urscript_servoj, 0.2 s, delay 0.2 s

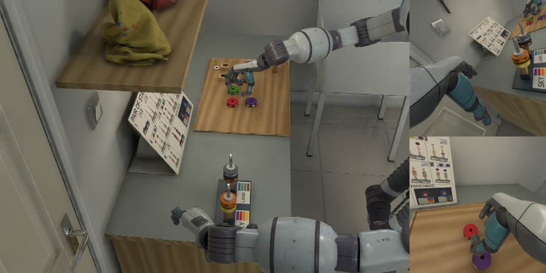R joints 32 50 -30 109 19 -64 83, 702 -338 66, 25 29 -92, 81 -59 4, 34, tips 23 20 139, 23 95 141, 8 54 92. L joints 64 64 -55 74 119 -48 -61, 765 485 146, 18 -18 -97, -67 70 -26, 119, tips 22 14 152, 30 -130 154, 6 -130 154. Torso joints 527. Base. Camera 601 1229 1225, 12 -73 -67, -99 -12 -4
servoj([0.5657, 0.8797, -0.5165, 1.9025, 0.3381, -1.1143, 1.4452]) # right
rq_move(182) # right
set_thumb([0.023, 0.020, 0.139]) # right
set_index([0.023, 0.095, 0.141]) # right
set_middle([0.008, 0.054, 0.092]) # right
servoj([1.1243, 1.1197, -0.9565, 1.2912, 2.0713, -0.8363, -1.0691]) # left
rq_move(0) # left
set_thumb([0.022, 0.014, 0.152]) # left
set_index([0.030, -0.130, 0.154]) # left
set_middle([0.006, -0.130, 0.154]) # left
set_torso([0.527])
set_base([0.000, 0.000, 0.0000])

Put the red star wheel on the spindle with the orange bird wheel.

servoj([0.5620, 0.8812, -0.5128, 1.8993, 0.3346, -1.1135, 1.4478]) # right
set_thumb([0.024, 0.021, 0.140]) # right
set_middle([0.009, 0.054, 0.092]) # right
